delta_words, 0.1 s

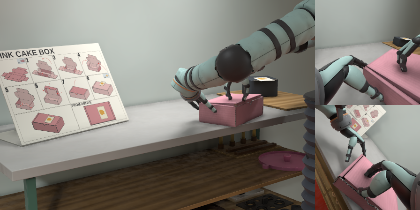R 262 298 1597, -4 100 -7, -80 1 60, 38, tips 13 16 104, 18 63 105, 4 70 105. L 157 331 1596, 64 68 35, 47 0 -88, 77, tips 13 7 104, 18 -80 107, 3 -85 105. Base. Camera 385, 0 20 98, 100 2 0

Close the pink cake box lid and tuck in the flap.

R right 2 down 7 near 2 tipnear 4 tipright 5 close 7t500504499i500499500m500497500 L left 1 open 1t500500500i500495498m500500500
